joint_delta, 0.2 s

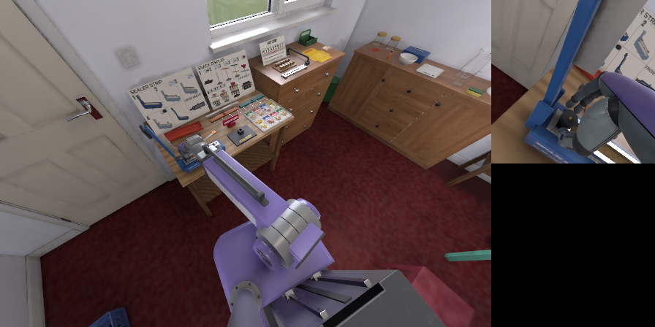R joints -17 81 29 8 -41 -1, 634 217 88, 0 13 -99, 96 28 4, 33, tips 16 23 122, 24 71 122, 6 71 122, -9 31 75, -17 31 65. Torso joints 664. Base. Camera 19 142 831, 49 -23 -84, -43 -90 0

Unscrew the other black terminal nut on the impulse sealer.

R438500499219466933501t499500500i500503501m500500501r500501502l499502506 B500500500
